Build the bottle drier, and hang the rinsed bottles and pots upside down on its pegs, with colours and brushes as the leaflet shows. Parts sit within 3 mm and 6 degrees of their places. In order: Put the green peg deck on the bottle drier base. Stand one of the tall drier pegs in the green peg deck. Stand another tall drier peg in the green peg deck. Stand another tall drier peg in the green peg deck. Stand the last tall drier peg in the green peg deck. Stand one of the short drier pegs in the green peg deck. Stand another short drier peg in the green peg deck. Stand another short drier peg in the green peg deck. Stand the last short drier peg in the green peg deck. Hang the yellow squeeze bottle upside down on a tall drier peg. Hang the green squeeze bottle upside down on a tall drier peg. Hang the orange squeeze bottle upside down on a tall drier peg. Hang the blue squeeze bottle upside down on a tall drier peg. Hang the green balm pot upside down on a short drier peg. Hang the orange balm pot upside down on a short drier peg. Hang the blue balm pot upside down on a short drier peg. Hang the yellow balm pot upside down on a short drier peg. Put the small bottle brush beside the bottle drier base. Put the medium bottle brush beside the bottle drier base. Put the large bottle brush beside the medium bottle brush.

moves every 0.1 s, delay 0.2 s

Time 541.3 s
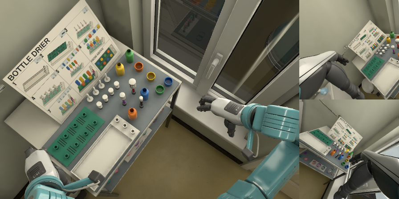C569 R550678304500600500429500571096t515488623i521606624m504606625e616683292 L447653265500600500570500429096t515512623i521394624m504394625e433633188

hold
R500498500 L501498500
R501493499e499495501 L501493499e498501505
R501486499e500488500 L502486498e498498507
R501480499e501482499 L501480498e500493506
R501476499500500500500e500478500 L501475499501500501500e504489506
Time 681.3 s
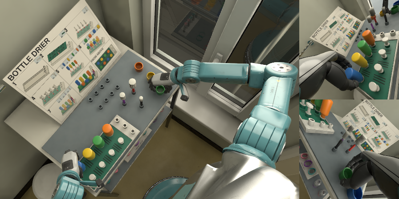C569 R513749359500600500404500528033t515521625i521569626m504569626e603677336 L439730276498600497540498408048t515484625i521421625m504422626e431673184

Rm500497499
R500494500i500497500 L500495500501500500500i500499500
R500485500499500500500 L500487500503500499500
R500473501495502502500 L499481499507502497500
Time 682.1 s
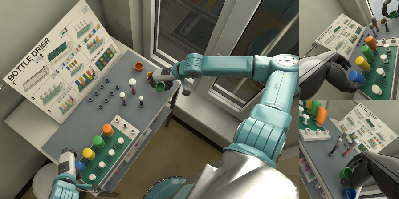C569 R513737359496599488405500532032t515523624i521571626m504569625e605664342 L439723276503599510537508407054t515488625i522419625m504419626e430671176

R481473489482506506500m500496499 L497490506517505493500
R473479484481506506500t500506499i500497499 L497490508517505493500
R468484481481506506500m500497499 L496491509518505493500
R465486479482506507500 L496491509518505493500
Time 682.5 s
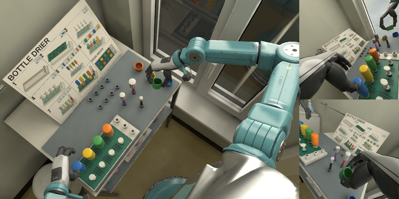C569 R507723355486592464408501539032t515523624i521570625m504569625e602661344 L438717279515593534533528410054t515488625i522419625m504419626e432673168

R465488478482506507500t500507499 L496491508518505493500
R465488478482505506500i500496500 L496490509518505493500
R465488478482505506500 L496491509518504493500
R465488477482506507500 L495491510518504493500
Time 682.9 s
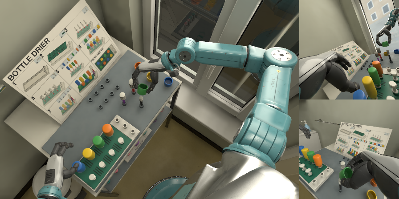C569 R494717346475580445411504546032t515523624i521570625m504569625e597671343 L437714283525581553530545416054t515488625i522419625m504419626e431671167

R465488477482506507500 L496491509518505493500
R465488477482506506500 L497490509518506493500
R465488478482506506500 L498491509518505493500
R465488477482506506500 L498492510517505493500
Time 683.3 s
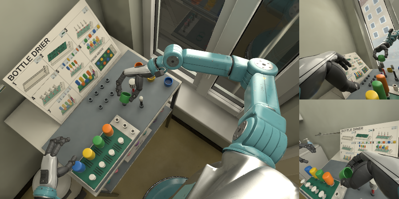C569 R477711335463558427415509551032t515523625i521570626m504569625e585685341 L436708288538559571530564430054t515488625i522419625m504419626e428664176

R465489477482506506500 L497492510517505493500
R465488477482506507500 L497491511518505493500
R466489476482506507500 L497491511518505492500
R466489476482506506500 L497492511518505493500
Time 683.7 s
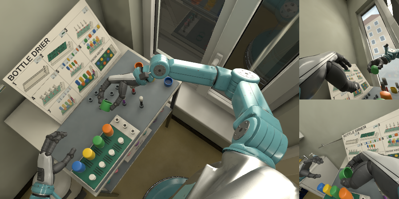C569 R463706326454537419418516555032t515523625i521570626m504569625e577692337 L435704292547539579532576443054t515488625i522419625m504419626e430669183

R466489477482506506500 L497492511518504493500
R471490481485505505500t500505499i500498499m501498500 L499493512516504494500
R480493486490504504500t500506499 L503495513511503495500
R489496492494503502500t500505499 L504497511507501497500
